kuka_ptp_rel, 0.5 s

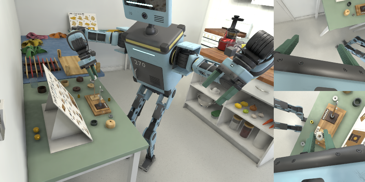R joints 121 56 -91 115 -64 71 -49, 431 -163 179, -14 48 -87, 97 25 -1, 24. L joints 116 67 -40 69 96 -115 -40, 497 527 389, 33 -39 -86, -76 -65 0, 110. Torso joints 405. Base. Camera 1127 622 678, -73 -48 -49, -60 80 11

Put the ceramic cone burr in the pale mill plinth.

R: PTP_REL {A1 -3.86, A2 -0.26, A3 -4.55, A4 -0.08, A5 -4.51, A6 -5.85, A7 -2.37}
R: GRIP(0.0)
L: PTP_REL {A1 0.65, A2 -0.24, A3 0.06, A4 -0.30, A5 -0.22, A6 -0.41, A7 0.02}
SET_torso({t1 -2.4})
